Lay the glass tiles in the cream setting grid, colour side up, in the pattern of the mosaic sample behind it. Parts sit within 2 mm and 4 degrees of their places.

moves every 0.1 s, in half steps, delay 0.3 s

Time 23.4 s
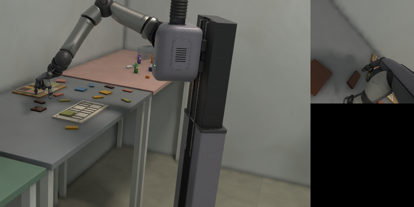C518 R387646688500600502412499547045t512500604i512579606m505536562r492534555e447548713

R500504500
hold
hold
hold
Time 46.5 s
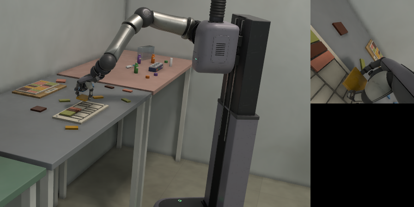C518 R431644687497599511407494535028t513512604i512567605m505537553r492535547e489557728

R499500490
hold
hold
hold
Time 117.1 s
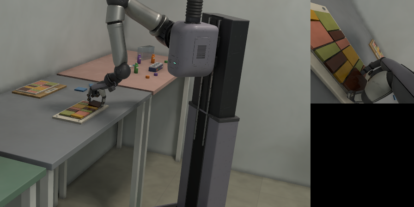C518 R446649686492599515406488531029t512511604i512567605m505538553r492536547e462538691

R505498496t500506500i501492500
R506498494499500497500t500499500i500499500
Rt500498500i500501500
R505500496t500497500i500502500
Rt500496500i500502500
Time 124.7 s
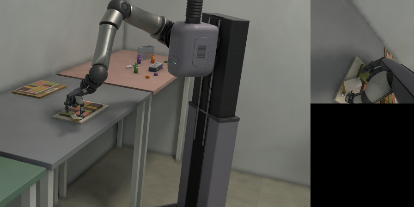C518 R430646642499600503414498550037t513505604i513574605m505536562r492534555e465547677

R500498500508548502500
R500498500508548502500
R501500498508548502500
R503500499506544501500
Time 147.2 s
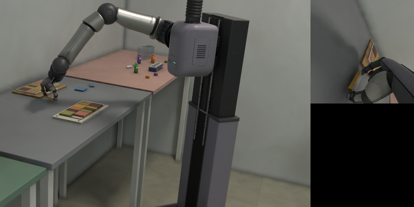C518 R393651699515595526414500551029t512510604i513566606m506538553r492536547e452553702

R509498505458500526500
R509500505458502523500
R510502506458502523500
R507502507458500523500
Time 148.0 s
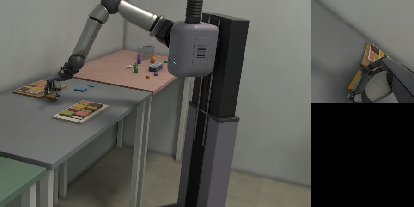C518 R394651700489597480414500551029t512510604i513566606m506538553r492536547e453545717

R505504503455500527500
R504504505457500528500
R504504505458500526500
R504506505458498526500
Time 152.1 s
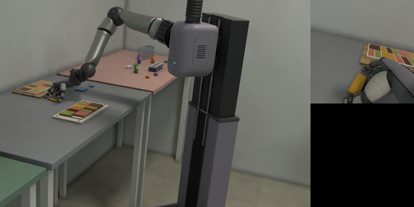C518 R396653702469579447414500551045t513500604i513579606m506536560r492534553e457561749

R500478496533500480500
R499482494540500477500e482430400
R497486493543500475500e484432377
R497488493546500474500e489442362
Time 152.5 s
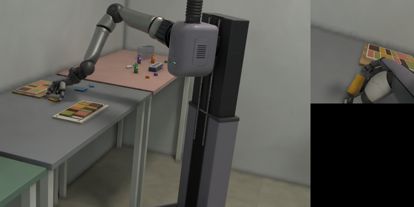C518 R396652702473584453414500551046t513500604i512579606m506537562r492534555e457557746

R497488493546500474500e497450348
R497488493546502474500e506466344
R496488491543502475500
R499490490536502480500
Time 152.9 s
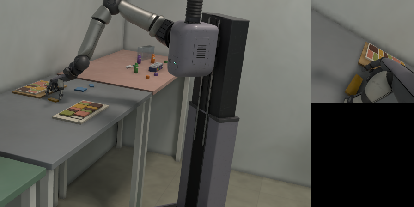C518 R396650702486596475414500550046t513500604i512579606m506537562r492534555e454547729

R501494491523500486500
hold
hold
hold
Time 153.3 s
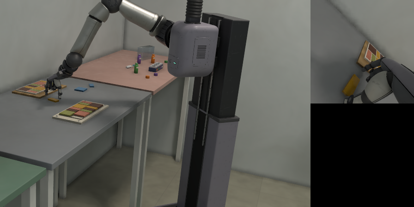C518 R395649701498600497414500551046t513500604i512579606m506537562r492534555e455542707

hold
R503510499t500504500i500497500
R506520499499502502500t500505500i500496500
R506524499t500505500
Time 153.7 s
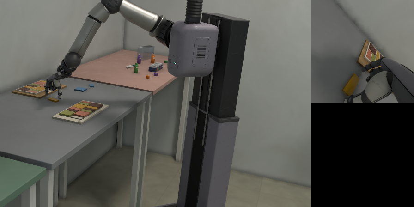C518 R396649702501600500414500551046t513500604i512579606m506537562r492534555e455543704

R504518498t500505500i500497500
R503510499t500504500i500496500
R503504499t500504500
Rt500503500i500496500
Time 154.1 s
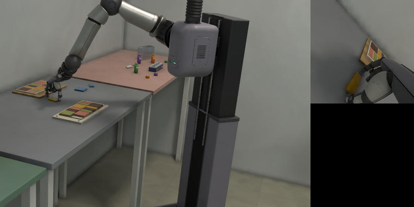C518 R396652701500600500414500551039t513505604i512575606m506537562r492534555e455544704

R503500499t500504500i500497500
Rt500504500i500496500
Rt500504500i500496500
Rt500499500i500499500
Rt500503500i500496500
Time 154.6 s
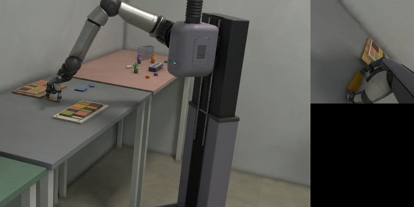C518 R396653702500600500414500551031t513510604i512570606m506537562r492534555e454546703

Rt501509499i501491499m500500497r500500498
R503496499t501513498i501487498
R505478496502500501500r500500497
R510456487504498500500t500514498i501487498m500500497
R523444467506496501500r500500498
R540446442509492501500t501514498m500500497r500500498e531454461
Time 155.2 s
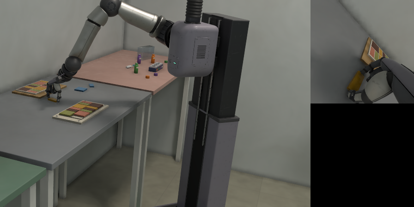C518 R396653702500600500414500551028t513512604i512568605m506537560r492534553e454546703

R557460415511490502500m500500497r500500498
R571472396511488502500
R578484384512488500500m500500498r500500498
R583492380512490500500
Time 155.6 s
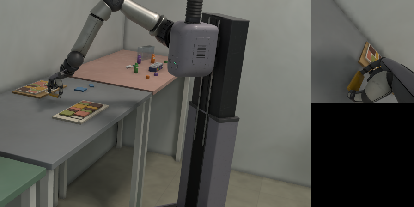C518 R400646696499600503413498549028t512512604i512567605m506537557r492534551e457540701

R584498378512490500500m500501498r500501498
R584498378511490502500
R585500376511488502500
R582500379511488502500
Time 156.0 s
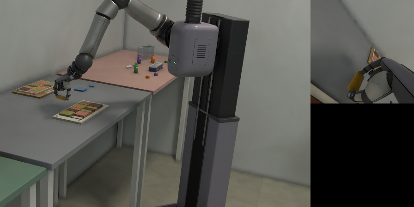C518 R411643678498600509410494543028t513512604i512567605m506537554r492534549e463536690

R576502387512488500500r500501499e519526453
R567504403512490500500e502534471
R550506430511490502500e495532481
R532506456509492501500
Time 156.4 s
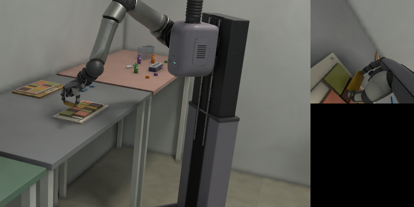C518 R424643659496599515408491537028t513512604i512567605m506538553r492535548e469538678

R516504477506494501500
hold
hold
hold
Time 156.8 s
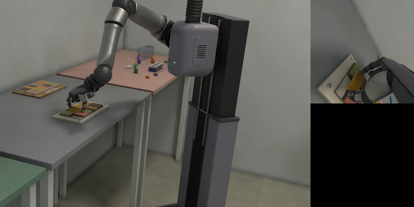C518 R432644648495598521406488532028t513512604i512567605m506538553r492536547e470542674

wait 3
R501498503
hold
hold
R500498500
hold
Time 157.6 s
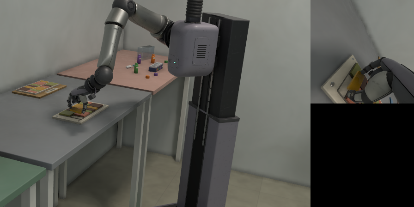C518 R432644647495597522406488531028t513512604i512567605m506538553r492536547e470543673

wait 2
R504514500498498499500e491512504
R506528499498496499500e481526507
R506534499e481530505
R504528498e487526502
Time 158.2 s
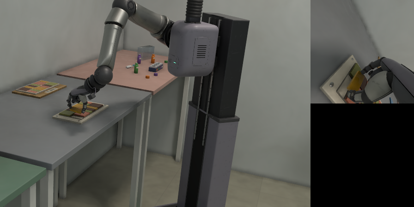C518 R432644647495597522406488531028t513512604i512567605m506538553r492536547e470543673

R506516494499498502500
R510506492
hold
hold
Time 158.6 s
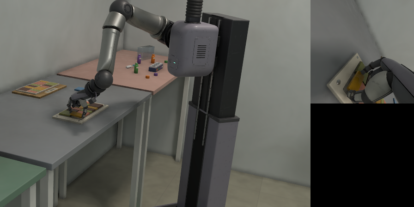C518 R432649647495598521405489529028t513512604i512567605m506538553r492536547e468547674

hold
hold
Rt500506500i501493500
R504500498501500498500t500499500i500499500
Rt500498500i500501500
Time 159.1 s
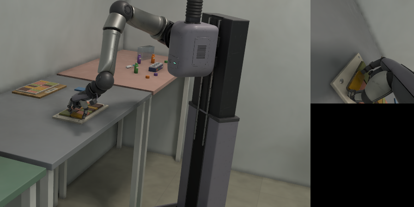C518 R433650646494598521405488529028t512513604i512569605m506538553r492536547e468548673

R504500498499500497500t500497500i500502500
Rt500496500i500502500
Rt500491500i500506500m500499502r500499502
Rt501490500i501509500m500499506r500499504
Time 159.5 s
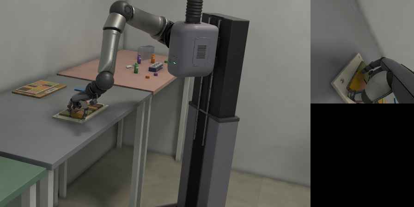C518 R433650646495598521405488529030t512512604i512571605m506538553r492536547e468548673

Ri501507500m500498506r500498505
Rt500496500i500501500m500500506r500499505
Rt500498500i500498500r500500505
R502486501m500500503r500500503
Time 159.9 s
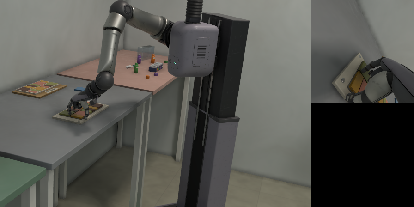C518 R434650646495598521405489529041t512504604i512578605m506537555r492535549e467548673

R502468504
R505444515496500500500r500500501
R510426534491500499500
R511412554488502497500
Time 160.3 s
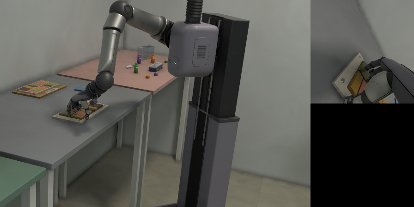C518 R434650646495598521405489529045t513500604i512579605m506537561r492534555e468548673

R515406570483502497500
R516406580480502495500
R518406586478502494500
R518414581480502495500
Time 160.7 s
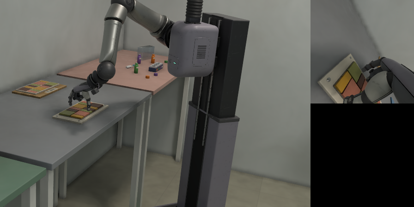C518 R434640650496598517405491529045t513500604i512579605m506536562r492534555e468538680

R517428572483502494500
R515450552488500497500
R510472530
hold
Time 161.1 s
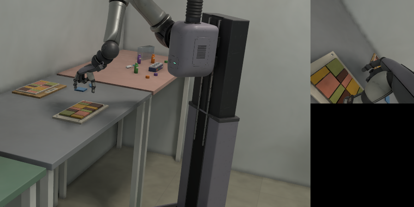C518 R437625663499600505405497531045t513500604i512579605m506536562r492534556e471522698

hold
hold
R500498500
hold
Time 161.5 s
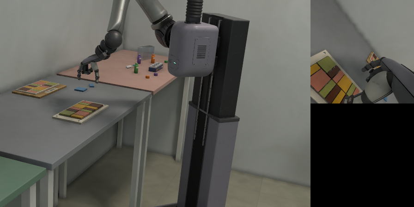C518 R439619669500600500405500531045t513500604i512579605m506536562r492534556e474517709

hold
hold
hold
hold
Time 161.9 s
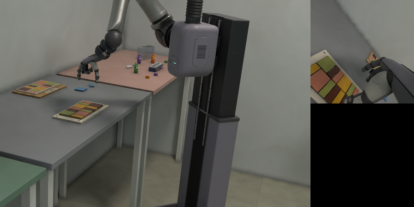C518 R438618669500600500405500531045t513500604i512579605m506536562r492534556e474517709

hold
hold
hold
hold
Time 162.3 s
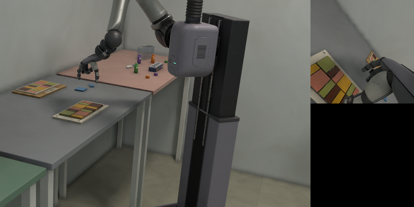C518 R438618669500600500405500531045t513500604i512579605m506536562r492534556e474517709

done
